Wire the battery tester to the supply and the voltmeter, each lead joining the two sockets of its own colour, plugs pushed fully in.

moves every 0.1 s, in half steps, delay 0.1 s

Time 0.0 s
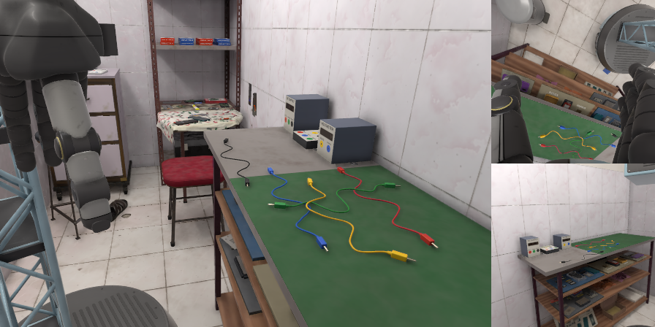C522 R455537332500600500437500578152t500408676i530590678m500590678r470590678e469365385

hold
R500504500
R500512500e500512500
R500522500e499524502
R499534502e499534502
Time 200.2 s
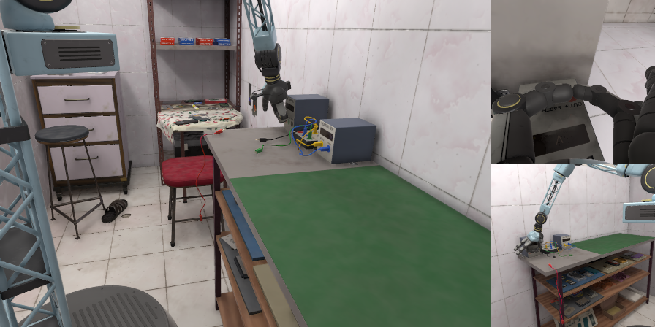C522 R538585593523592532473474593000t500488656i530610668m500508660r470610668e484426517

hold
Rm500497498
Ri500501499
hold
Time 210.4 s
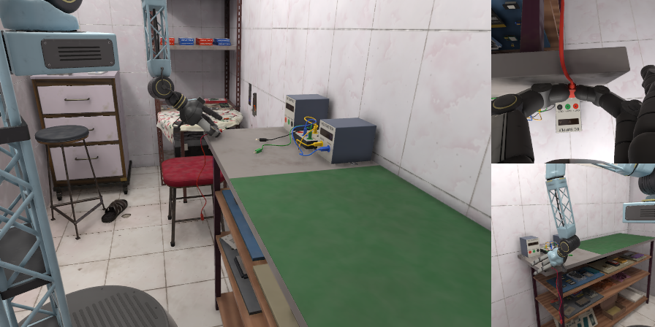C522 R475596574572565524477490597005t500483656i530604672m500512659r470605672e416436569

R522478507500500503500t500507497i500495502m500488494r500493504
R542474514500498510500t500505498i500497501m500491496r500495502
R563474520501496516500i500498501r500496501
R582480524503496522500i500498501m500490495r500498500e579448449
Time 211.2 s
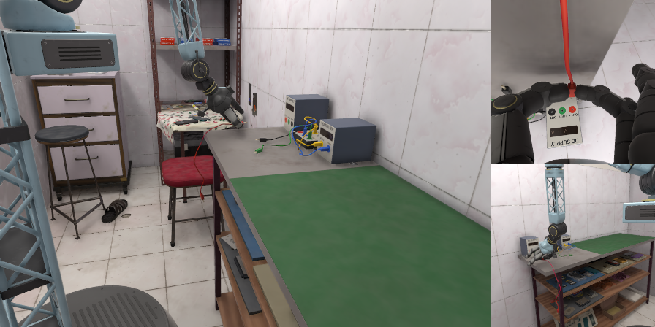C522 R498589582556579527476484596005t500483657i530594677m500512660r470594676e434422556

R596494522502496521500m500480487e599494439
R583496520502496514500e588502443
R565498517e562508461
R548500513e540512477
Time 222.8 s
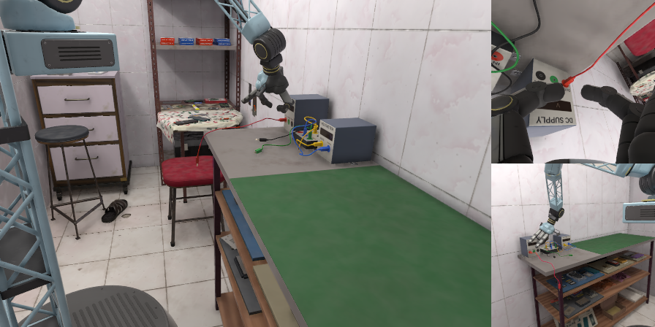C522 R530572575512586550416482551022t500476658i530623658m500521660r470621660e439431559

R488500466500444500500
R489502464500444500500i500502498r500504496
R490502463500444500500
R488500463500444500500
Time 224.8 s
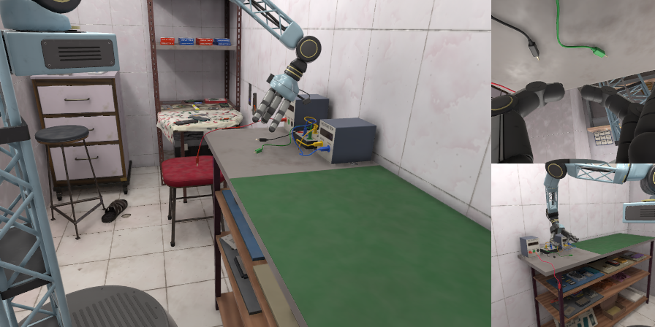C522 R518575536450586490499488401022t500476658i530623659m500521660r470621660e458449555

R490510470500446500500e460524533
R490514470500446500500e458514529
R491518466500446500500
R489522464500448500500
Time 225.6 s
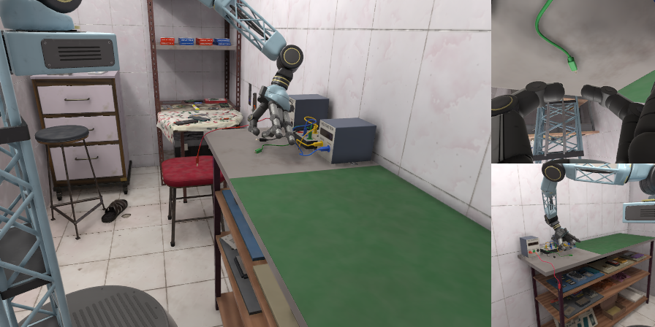C522 R515585523466586462561490421022t500476658i530623659m500521660r470621660e447455563

R500506500
hold
hold
R501510498
R501522498
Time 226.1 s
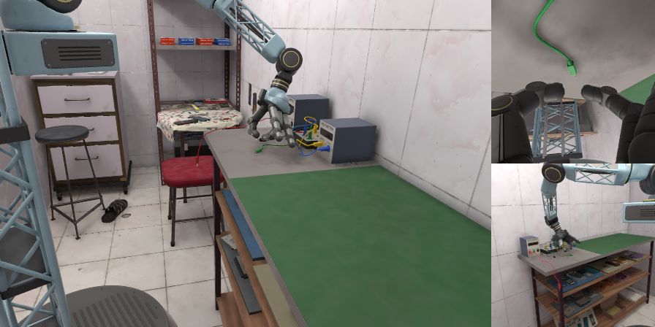C522 R515586523466586462561489421022t500476658i530623659m500521660r470621660e447457563

R502534497500498500500
R502538497
R500536497
R500528500
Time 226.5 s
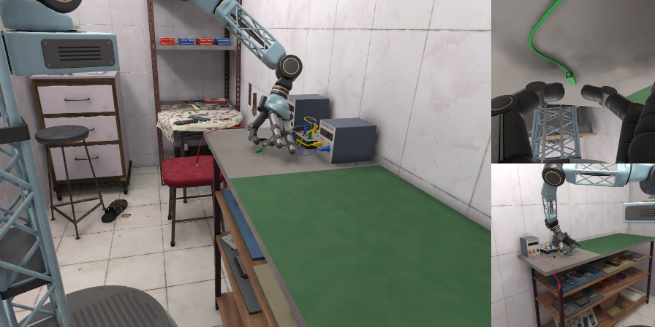C522 R515593522466586462562489422022t500476658i530623659m500521660r470621660e448461563

R500518500
R500510500
R501506498t500500501
hold
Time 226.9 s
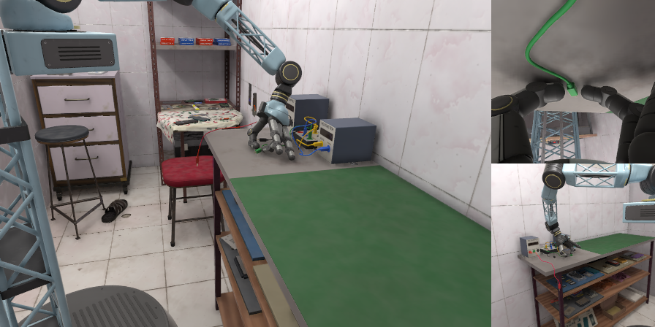C522 R515597522466586462562490422021t500476657i530623659m500521660r470621660e450464563

hold
R500504497t500502501i500502498m500497500r500503497
R499504494t500504501m500495500
hold
R501506496m500495500
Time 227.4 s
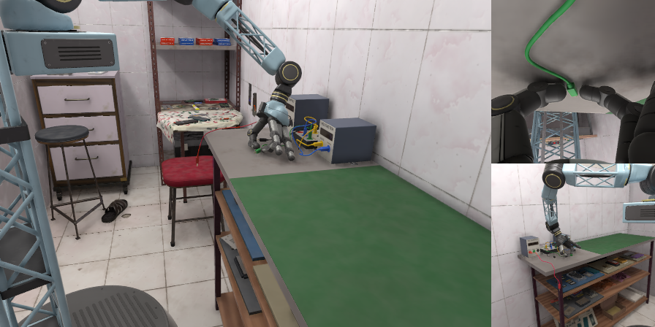C522 R515597522466586462562490422015t500479656i530622659m500518660r470621661e450464563

Rt500502501m500495500
Rt500502502m500495500
Rt500498502m500499500
R500502497t500502499i500501499m500493495r500503498
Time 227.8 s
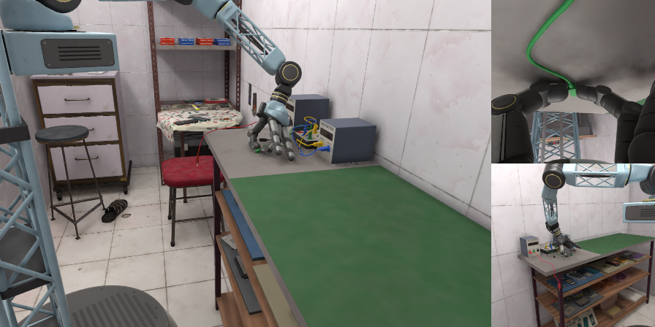C522 R515597522466586462562490422009t500481657i530622660m500514661r470620661e450464562

R500494497t500507496i500498502m500485490r500499501
R500482497t500511494i500494505m500480487r500495504
R501472498500500500500t500509495i500492507m500487493r500492506
R500470500t500508497i500491507m500490497r500492506
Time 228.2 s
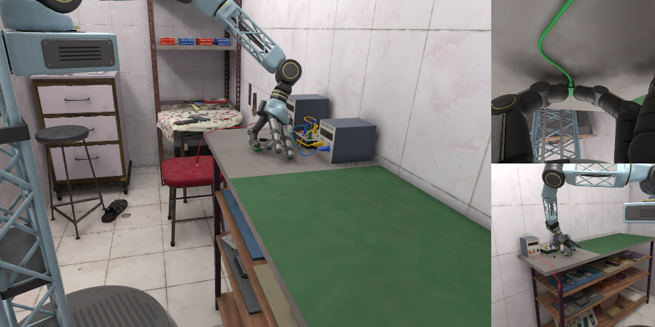C522 R515594521466586462562490422005t500482657i530617663m500510657r470618663e449462563

R500468500t500506498i500492505m500494499r500492506
R500466500i500494504m500494498r500492505
R500470500t500505497i500496503r500493505e488482503
R500474500t500507497i500494503m500491496e490488503
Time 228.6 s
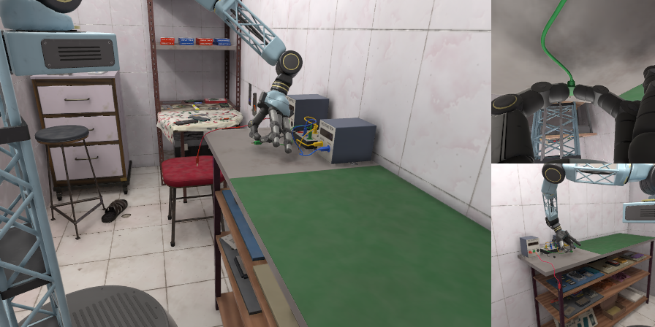C522 R515588521467586462562490422004t500483657i530608670m500510660r470608670e448457562

R500484500i500497502r500496502
Rr500501499
Ri500497501r500502499
Rt500507496i500499500r500498501
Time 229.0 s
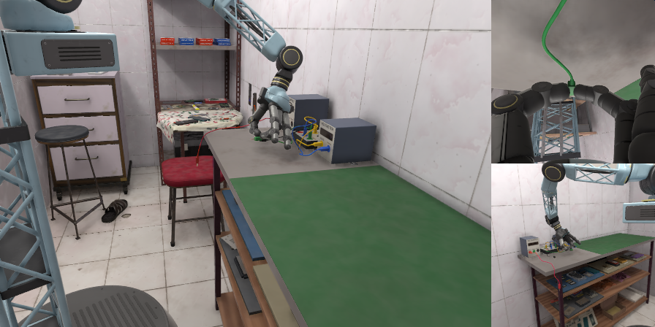C522 R515585521466586462562490422004t500483658i530605672m500511660r470605672e447455563

R498502499i500499500r500497501
R498510499i500496502r500499500
R500522500r500498501
R500532500r500495503
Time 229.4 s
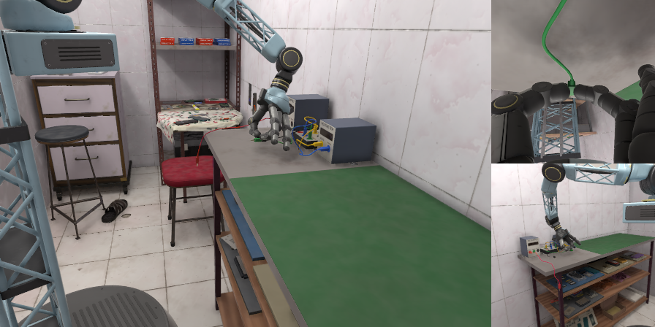C522 R515586521466586462562490422004t500483658i530601674m500511660r470604672e447456563

R500536500
R500532500i500498501r500497501
R500528500
R500518500
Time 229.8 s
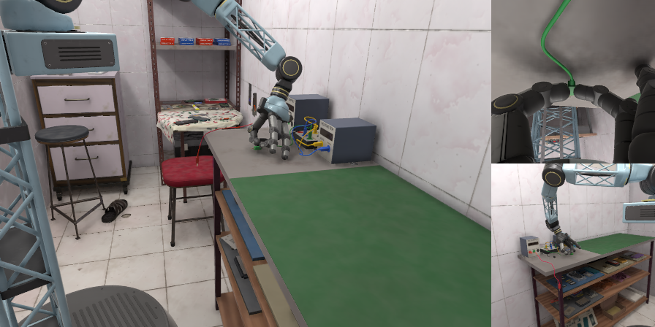C522 R515594521466586462562490422004t500483658i530598675m500511660r470598675e449461563

R500514500t500508495m500489494r500497501
Rt500510494m500487493
Rt500511493m500485491r500497501
Rt500512492m500483489
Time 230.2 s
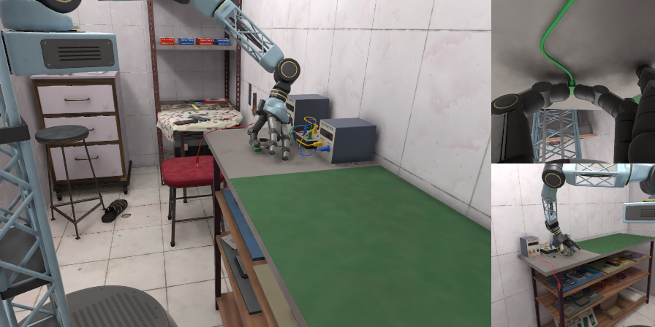C522 R515595521468586460561487422004t500483658i530599674m500511660r470596676e448463564

Rt500513491m500480488
Rt500511493i500498501m500484491
Rt500504498i500499500m500494497
Rt500499500i500501500m500501500
Ri500500501
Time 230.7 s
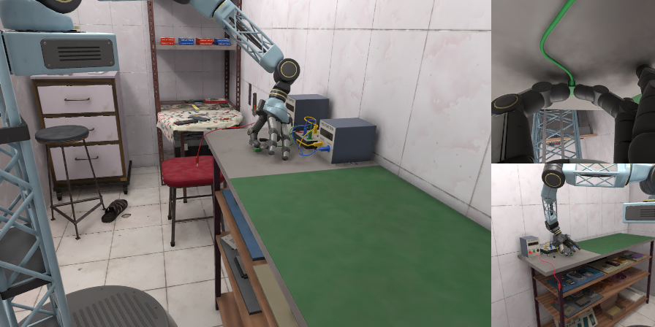C522 R515595521468586460561486422004t500483658i530599674m500511661r470595676e447463564

Rt500498500i500500501m500502500
Ri500499500m500502500
Rt500496500m500504500
Rt500494500i500503498m500508500r500510495
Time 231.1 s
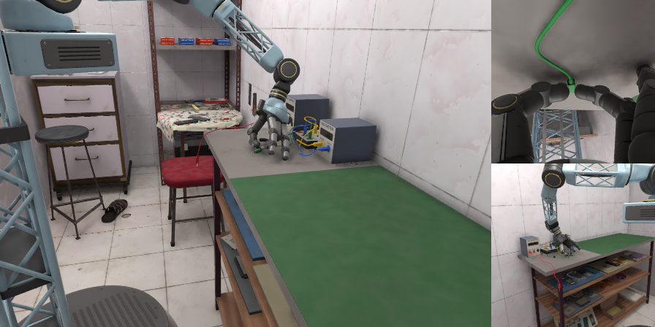C522 R515595522468586460561486422007t500482658i530600675m500512661r470595676e447463564

Rt500496500i500508495r500517491
Rt500499500i500518488r500517490
Ri500518487r500516489
Ri500515489m500500499r500513490
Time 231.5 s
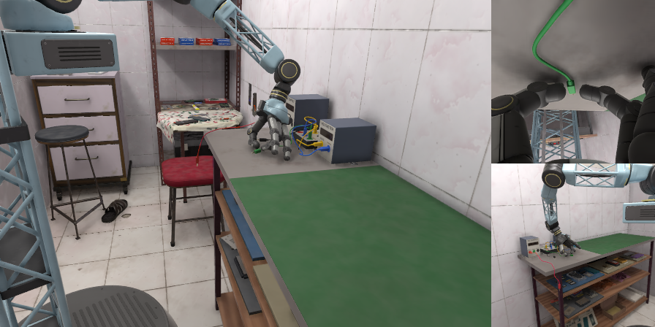C522 R515595521468586461561488422018t500478658i530609669m500520661r470609669e448463563

Ri500511491r500510493
R500504500i500505496r500506495
R500508500r500503498
R500510500
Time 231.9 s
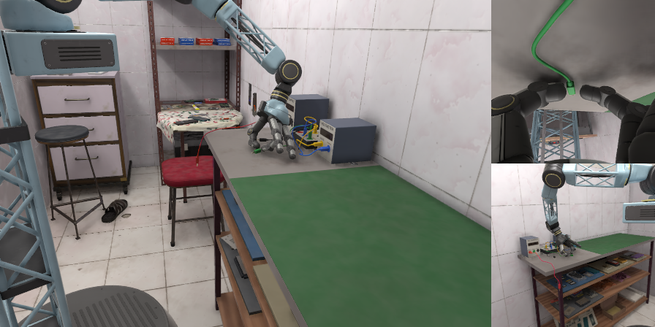C522 R515596521466586462562490422018t500478658i530625657m500519660r470624658e449463563

R500508500r500504496
Rr500503497
Rt500499502
Rt500498502r500503497
hold
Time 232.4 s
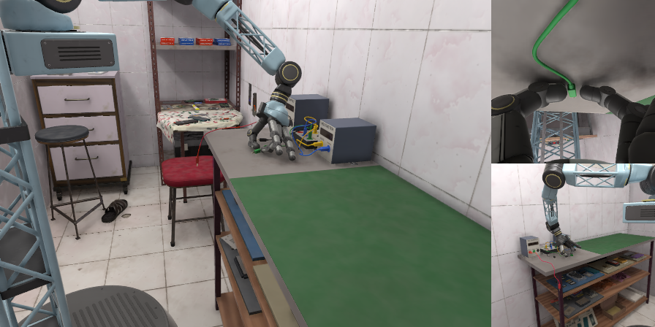C522 R514597521466586462562490422017t500479656i530625657m500519660r470622659e450463562

R501506498498498499500t500500502m500499500r500503498
R500506497498492499500t500503501m500495500
R498504493498488499500
R496506492497490500500t500503501m500495500
Rt500502501m500495500
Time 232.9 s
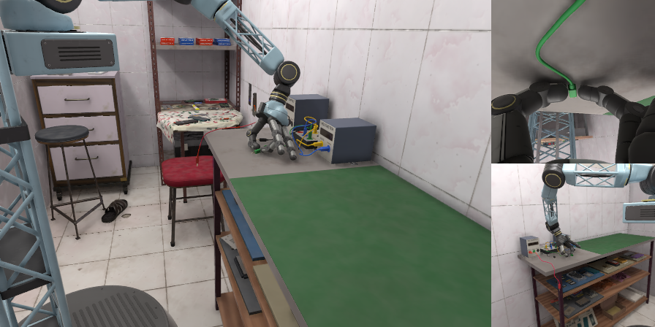C522 R515597521468586461566490425011t500482656i530625657m500516660r470624657e448463563

R500508497t500499501i500499501m500497499
Rt500504499i500495504m500490494r500494505
R500508497t500508496i500493506m500483489r500493506
Rt500510495i500493506m500481488r500492506
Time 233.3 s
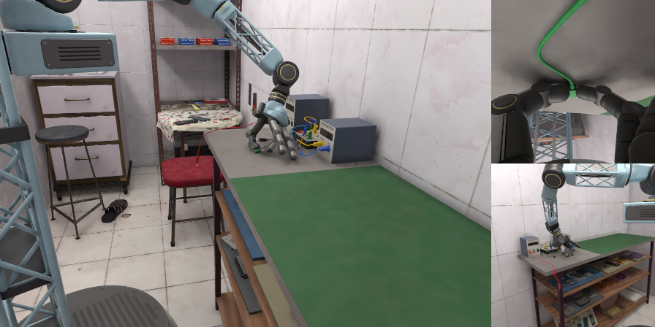C522 R514597521469586460567490427007t500483656i530624658m500513659r470623658e448463563

Rt500511495i500492506m500481489r500492506
R500506497500500500500r500492506
R500504497t500511496i500492506r500492505
R498502499i500492506r500492505
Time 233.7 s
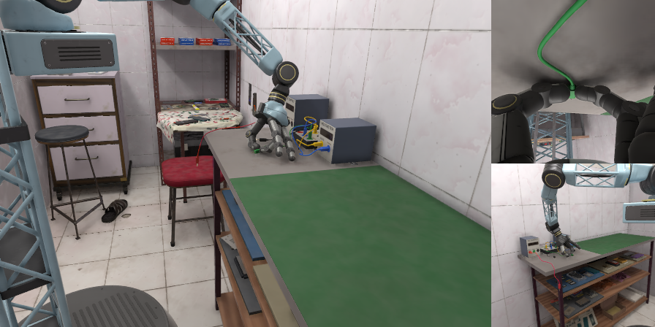C522 R514597521470586460567489427005t500484655i530620661m500512659r470613666e448463564

R498494499t500511495r500492505
R498484499i500492506r500492505
R498474499i500492506r500492504
R498470499t500509495i500492505m500483490r500492504
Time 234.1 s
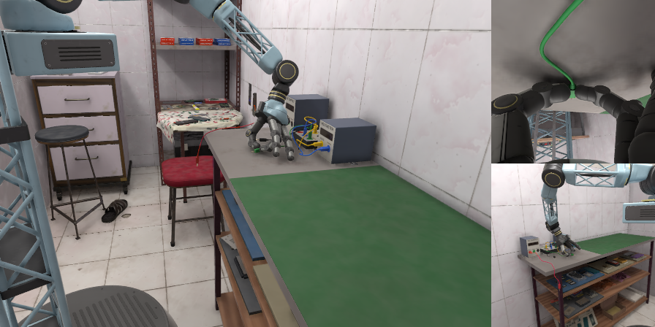C522 R514596520470586460567489427005t500484656i530614666m500512659r470604672e447462564

R500468500t500506497i500492505m500488493r500492504
R500468500t500503499i500492505m500492496r500494503e490484503
R500470500i500492505r500497501
R500474500t500504498i500493503
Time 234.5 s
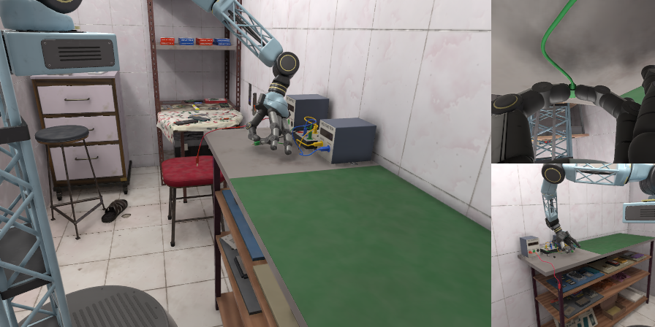C522 R514589520469586460567490427005t500484656i530604672m500512659r470594677e446457564

R500484500i500496502r500501500
hold
Ri500497501r500501500
hold
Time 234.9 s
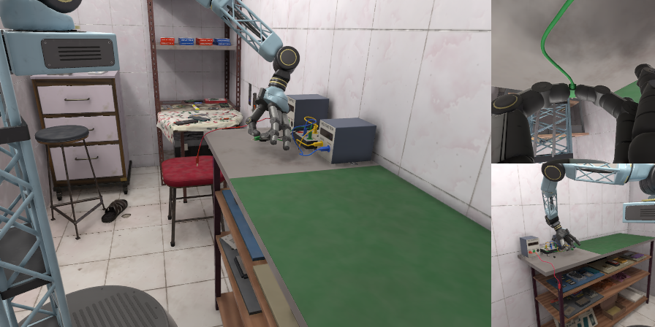C522 R514585520469586460567490427006t500483657i530598675m500512660r470594677e445455564

R500500500
R501498506500502500500
R501496516500506500500
R501492528498522499500
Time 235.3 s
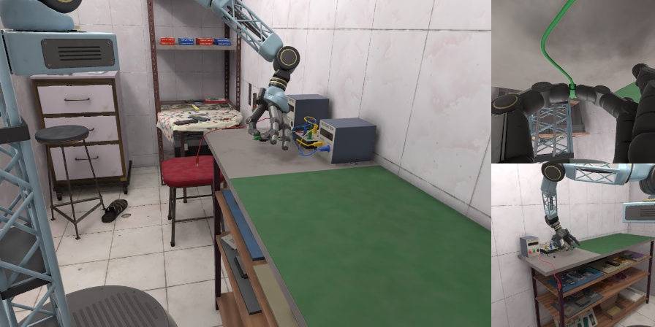C522 R514585521469586460566490426006t500483657i530595676m500512660r470594677e445455564

R500490537498538499500
R500492537500550500500t500505497m500491495
R500494533500554500500t500507497m500489494
R500494527498556499500t500508496m500487493
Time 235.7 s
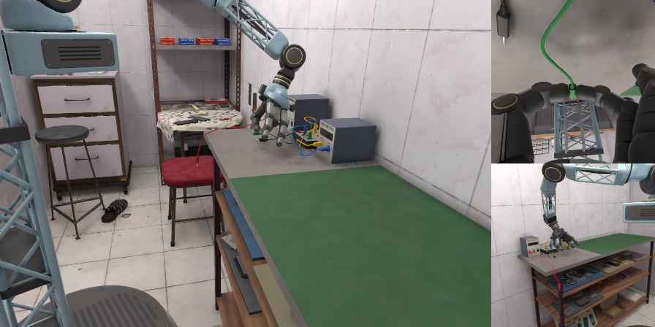C522 R514583529459586470542488410006t500483657i530595676m500512660r470594677e448456562

R500494527498556499500t500509495m500485491
R500492527500556500500t500510494m500483490
R500492527500556500500t500511493m500481488e521494486
R500494527500556500500t500511494e516496489
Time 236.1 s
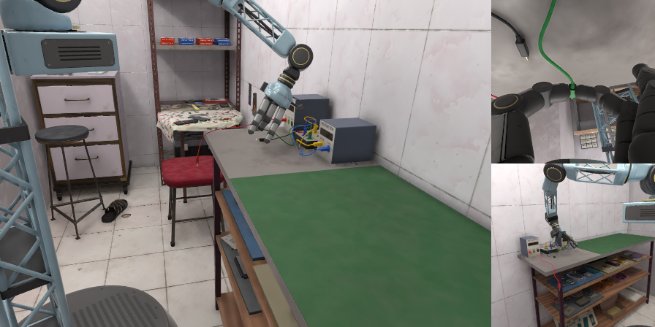C522 R513582536451586488501486401005t500484656i530595676m500512660r470594677e454455559

R498494529499554502500t500512493m500480488e514490488
R500494530499554502500e511484488
R500494530500556500500e507480490
R500492530500556500500e503478492
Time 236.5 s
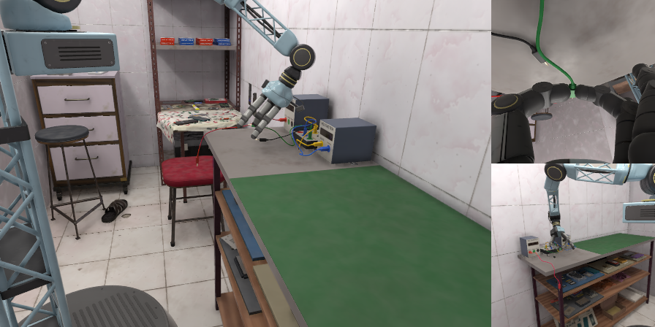C522 R513581543449586507461485409005t500484656i530595676m500512660r470594677e456453557

R500492527499554502500e499478494
R500494527499554502500e495476496
R501496528500554500500e491474498
R502496531500554500500e490476500
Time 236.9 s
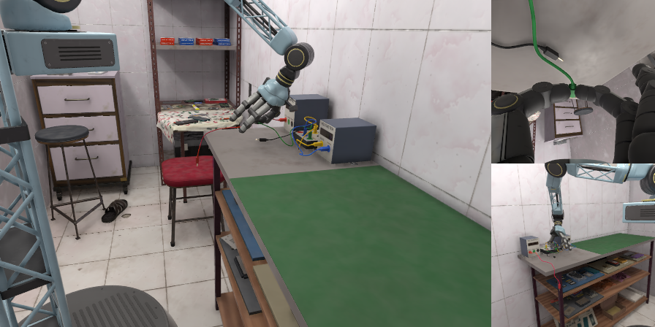C522 R513579550456586526427483433005t500484656i530595676m500512660r470594677e456448556

R500496530500554503500e486476502
R503496530500554503500e482476504
R503496530499554502500
R503496530499556502500
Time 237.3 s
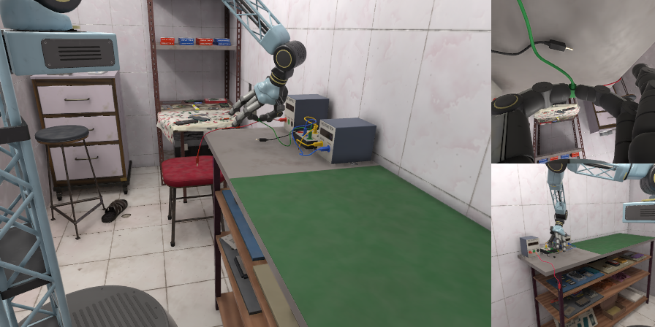C522 R514578557469585542407482468005t500484656i530595676m500512660r470594677e453443556

R504498531500556500500
R506500529500554500500
R506500529500554503500
R508500529502554501500e466482512
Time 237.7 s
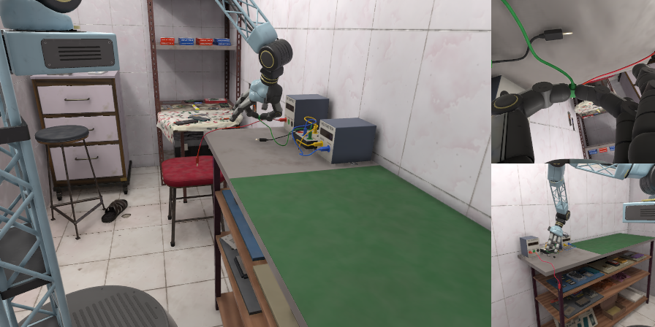C522 R515578564488586550402480509005t500484656i530595676m500512660r470594677e448437557

R510504527500554500500e461486516
R511506528500554500500e462486514
R512506527502554501500e466486512
R514508525502554501500e465490514
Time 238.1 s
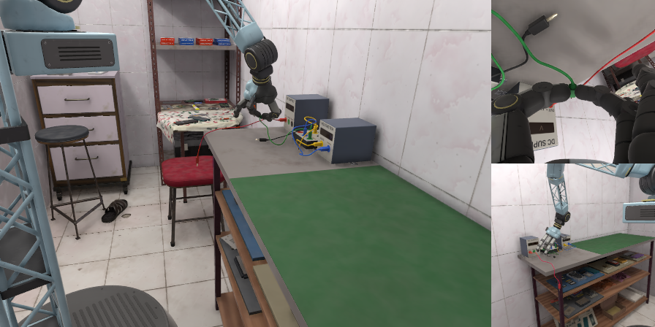C522 R518579570508585552415479548005t500484656i530595676m500512660r470594677e440434559

R515510524500556500500e461494516
R516512525500556500500e460498517
R518514523502554501500
R522516521503554500500
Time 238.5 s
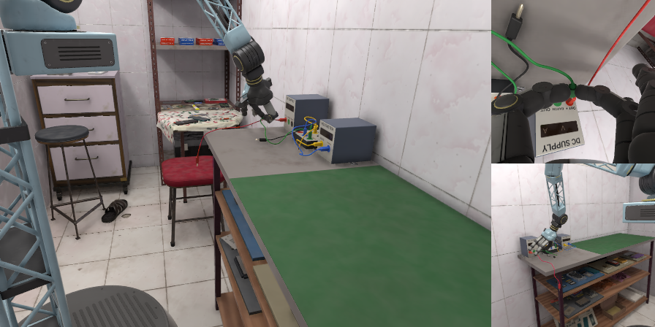C522 R521582575527585545442477578005t500484656i530595676m500512660r470594677e433432562

R522516521501552498500
R522520527500544500500
R526522529500532500500
R524518518498518499500
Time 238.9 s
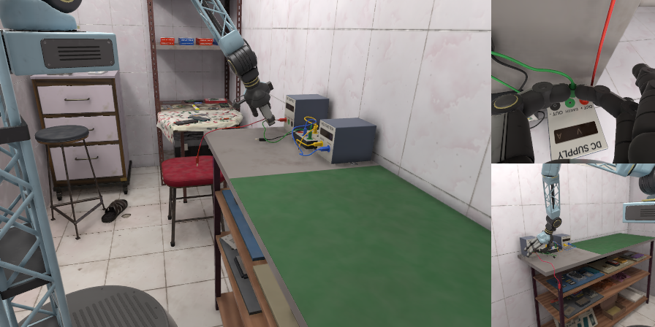C522 R526586580541585534474476593005t500484656i530595676m500512660r470594677e430433564

R514510508t500512494m500479487
R506502502t500511495i500499500m500481489
R503502500t500508497i500498501m500486493r500498500
Rt500505498i500498501m500489495
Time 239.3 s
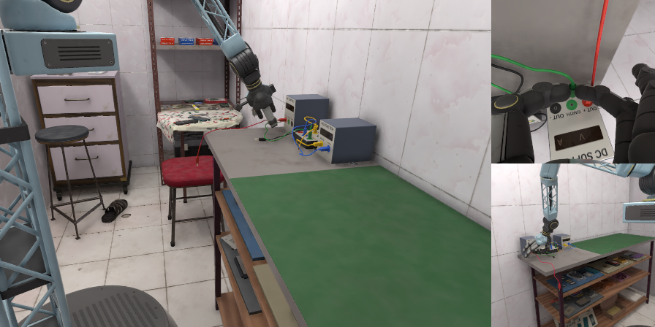C522 R529588582543585531478476595005t500484657i530594676m500512660r470594677e431435564

Rr500499500
Ri500501500m500489494r500501500
R504498501t500506497
R509498502
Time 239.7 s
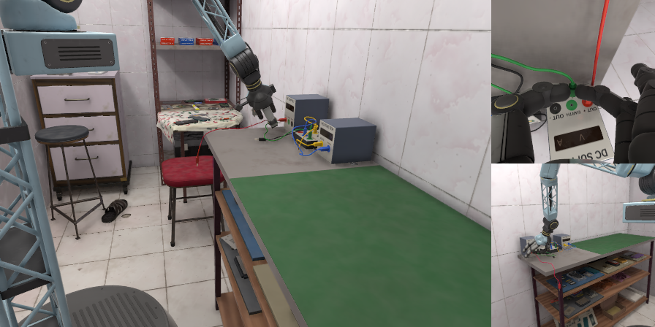C522 R529588582543585531478476595005t500484657i530594677m500512660r470593677e431436564

R519498504502498501500e518502493
R529498504502496501500
R532498504
R526498505
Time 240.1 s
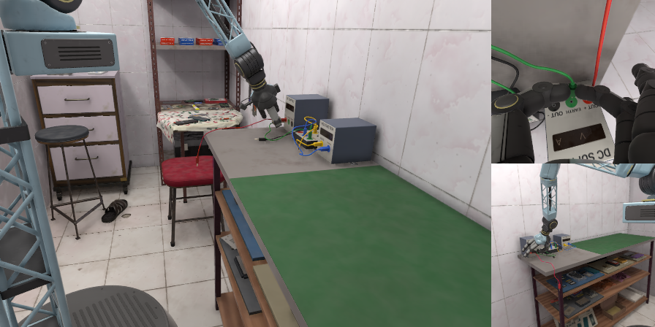C522 R534587583542585532477476594005t500484657i530594677m500512660r470594677e434436563

R519498504
R515500504
R510500503
hold
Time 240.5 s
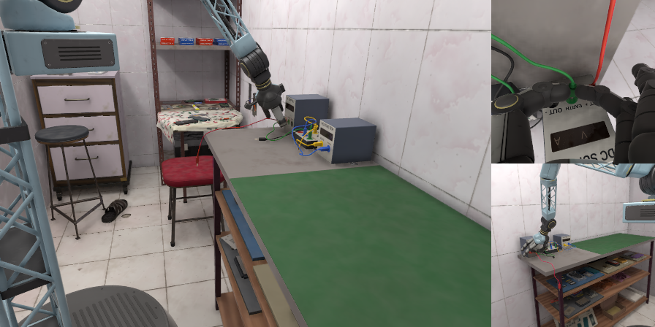C522 R538587584542585532477476594005t500484657i530594677m500512660r470594677e439436561

R503498500
Rr500501499
Rm500488493
Rt500508496m500486492
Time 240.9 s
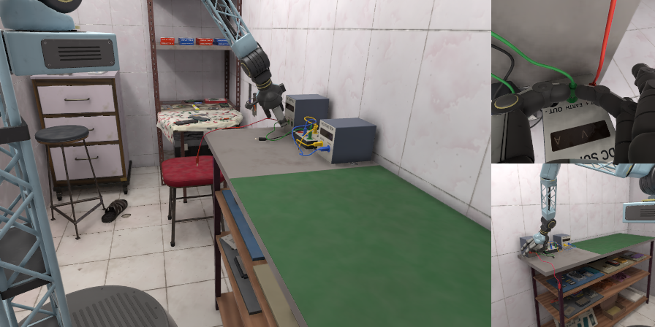C522 R539587584542585532477476594005t500484657i530594677m500512660r470594677e440436561

R502500501t500510495m500483490
R506500502t500511494m500481488
R510500503t500512493m500479487
R513504502t500513493m500478486
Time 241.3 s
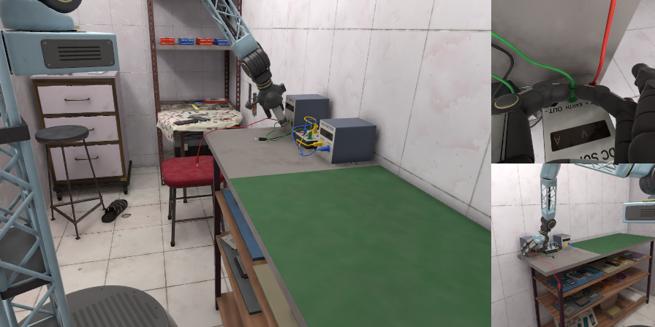C522 R539587584542585532477476594004t500484657i530594677m500512660r470594676e440436561

R512506504
R510500503
R512498504
R512502507
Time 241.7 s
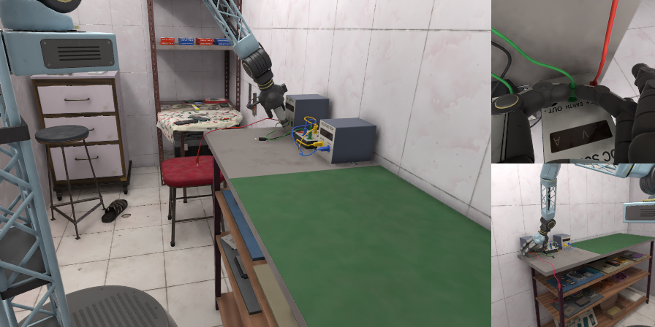C522 R540587585542585532477476594004t500484657i530594677m500512660r470595676e441436560

R512506507
R510504503
R513500502
R515502504
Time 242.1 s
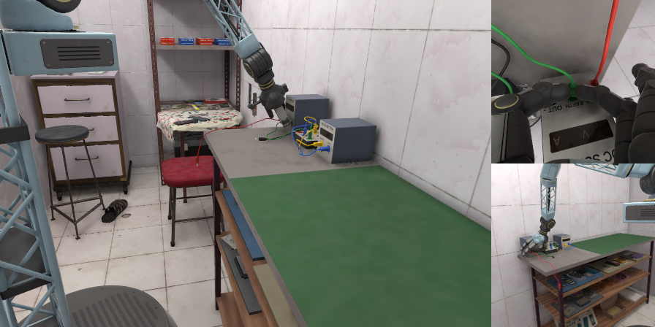C522 R541587585542585532477476594004t500484657i530594677m500512660r470595676e442436560

R514504505
R515504506
hold
hold
R508502503t500507497m500488494
